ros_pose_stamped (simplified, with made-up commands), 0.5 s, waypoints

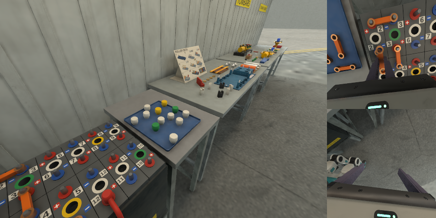R 302 -527 208, 0 0 -100, 0 -100 0, 128. L 348 422 81, -1 0 -100, 60 -80 0, 17. Base. Camera 159 -11 464, 83 -11 -54, -13 -99 0
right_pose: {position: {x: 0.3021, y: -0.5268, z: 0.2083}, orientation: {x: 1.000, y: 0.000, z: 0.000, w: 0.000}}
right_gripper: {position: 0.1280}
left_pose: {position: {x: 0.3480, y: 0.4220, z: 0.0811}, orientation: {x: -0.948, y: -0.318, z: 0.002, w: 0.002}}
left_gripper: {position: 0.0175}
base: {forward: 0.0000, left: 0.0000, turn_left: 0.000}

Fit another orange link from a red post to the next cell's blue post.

right_pose: {position: {x: 0.3020, y: -0.5270, z: 0.2082}, orientation: {x: 1.000, y: 0.000, z: 0.000, w: 0.000}}
left_pose: {position: {x: 0.4123, y: 0.3229, z: 0.0815}, orientation: {x: -0.943, y: -0.333, z: 0.001, w: -0.002}}
left_gripper: {position: 0.0005}
